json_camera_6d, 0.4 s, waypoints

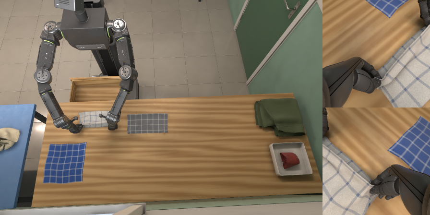R -576 129 1478, 11 -27 96, 20 95 24, 0, tips 14 36 105, 23 42 105, 4 40 107, -11 38 103, -23 40 92. L -360 110 1487, -16 -26 95, 13 -96 -24, 0, tips 13 -40 102, 18 -46 105, 3 -46 104, -11 -43 103, -23 -44 92. Base. Camera 2217, 0 -38 -92
{"right": {"position": [-0.576, 0.129, 1.478], "rotation": [0.974, -0.164, -0.156, 0.199, 0.949, 0.244], "gripper": 0.000, "thumb": [0.014, 0.036, 0.105], "index": [0.023, 0.042, 0.105], "middle": [0.004, 0.040, 0.107], "ring": [-0.011, 0.038, 0.103], "little": [-0.023, 0.040, 0.092]}, "left": {"position": [-0.360, 0.110, 1.487], "rotation": [-0.978, -0.081, -0.190, 0.127, -0.962, -0.242], "gripper": 0.000, "thumb": [0.013, -0.040, 0.102], "index": [0.018, -0.046, 0.105], "middle": [0.003, -0.046, 0.104], "ring": [-0.011, -0.043, 0.103], "little": [-0.023, -0.044, 0.092]}, "base": [0.000, 0.000, 0.000]}

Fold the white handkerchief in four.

{"right": {"position": [-0.575, 0.134, 1.477], "rotation": [0.975, -0.164, -0.152, 0.181, 0.978, 0.103], "gripper": 0.000, "thumb": [0.013, 0.034, 0.104], "index": [0.018, 0.044, 0.105], "middle": [0.003, 0.045, 0.105], "ring": [-0.011, 0.043, 0.103], "little": [-0.023, 0.045, 0.092]}, "left": {"position": [-0.360, 0.115, 1.485], "rotation": [-0.978, -0.081, -0.190, 0.102, -0.990, -0.101], "gripper": 0.009, "thumb": [0.013, -0.027, 0.105], "index": [0.018, -0.051, 0.105], "middle": [0.003, -0.051, 0.105], "ring": [-0.011, -0.051, 0.103], "little": [-0.024, -0.052, 0.092]}, "base": [0.000, 0.000, 0.000]}
